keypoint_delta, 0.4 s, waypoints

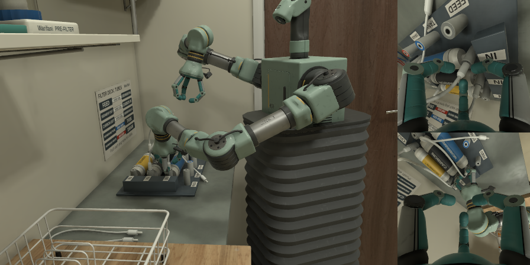R -67 219 1243, -31 95 -9, 23 -1 -97, 33, tips 0 -24 133, 21 12 133, -21 12 132. L -144 462 1206, 2 90 43, -5 43 -90, 32, tips 0 23 132, 21 -13 133, -21 -13 133. Base. Camera 552, -2 27 96, 100 6 0

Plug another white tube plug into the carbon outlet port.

R499500500t500499500i500500500m500500500 L500494493499503497499499505t500501500i500501499m500500500 B500500500
